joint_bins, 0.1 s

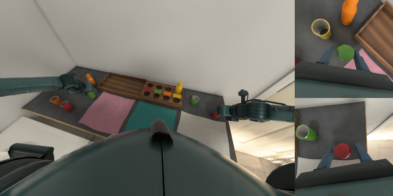R joints -57 112 17 121 33 -36 84, 426 -362 50, 52 -2 -86, -2 -100 1, 64. L joints 93 71 -123 102 -130 45 -107, 498 425 47, 49 16 -86, 32 -95 1, 58. Torso joints 502. Base. Head 6 52. Camera 104 8 528, 62 6 -78, 10 -99 0

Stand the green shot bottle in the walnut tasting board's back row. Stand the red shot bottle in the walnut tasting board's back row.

128 128 128 128 128 128 128 140 128 129 128 128 128 127 126 126 128 128 128 128 128 128
